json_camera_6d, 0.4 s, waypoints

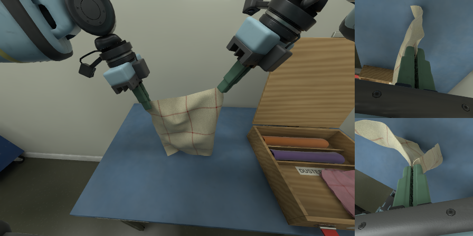R 114 -76 284, -37 54 76, 83 -18 53, 2. L -87 -40 345, 31 73 62, 8 -66 74, 2. Base. Head 5 42. Camera 450, 0 -74 -67
{"right": {"position": [0.114, -0.076, 0.284], "rotation": [-0.421, -0.821, 0.385, 0.829, -0.177, 0.530], "gripper": 0.002}, "left": {"position": [-0.087, -0.040, 0.345], "rotation": [-0.948, 0.179, 0.263, 0.081, -0.664, 0.743], "gripper": 0.002}, "base": [0.000, 0.000, 0.000], "head": [0.086, 0.732]}

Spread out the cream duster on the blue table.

{"right": {"position": [0.121, -0.052, 0.274], "rotation": [-0.215, -0.803, 0.556, 0.926, 0.014, 0.377], "gripper": 0.000}, "left": {"position": [-0.085, -0.036, 0.315], "rotation": [-0.975, 0.104, 0.195, 0.079, -0.660, 0.748], "gripper": 0.000}, "base": [0.000, 0.000, 0.000], "head": [0.084, 0.732]}
